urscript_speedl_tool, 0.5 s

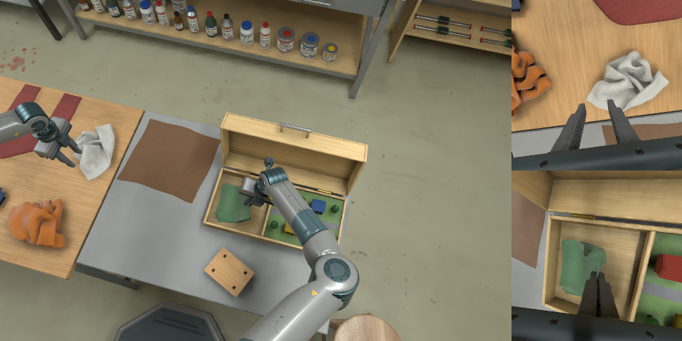R -24 1208 408, -30 95 8, 92 31 -24, 3. L -632 1136 546, 0 100 0, 25 0 97, 43. Base. Camera 1265, 0 92 40, 100 0 0

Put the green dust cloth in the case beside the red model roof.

speedl(in_tool([0.001, 0.020, 0.017, 0.04, 0.00, 0.00]), a=5) # right
rq_move(252) # right
speedl(in_tool([0.000, 0.000, 0.000, 0.00, 0.00, 0.00]), a=5) # left
rq_move(170) # left
set_base([0.000, 0.000, 0.000])
